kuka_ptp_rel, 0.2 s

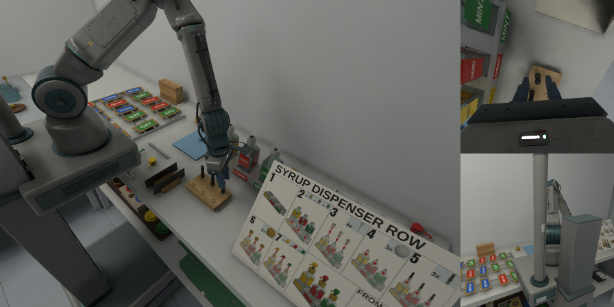R joints 23 45 -36 123 72 23 -51, 324 -362 88, 7 -16 -99, -91 -41 0, 34. Torso joints 603. Base. Camera -74 -706 648, 59 49 -64, 67 -74 6

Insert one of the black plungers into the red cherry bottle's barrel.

PTP_REL {A1 0.97, A2 0.58, A3 1.43, A4 -0.05, A5 1.68, A6 -1.00, A7 -1.59}
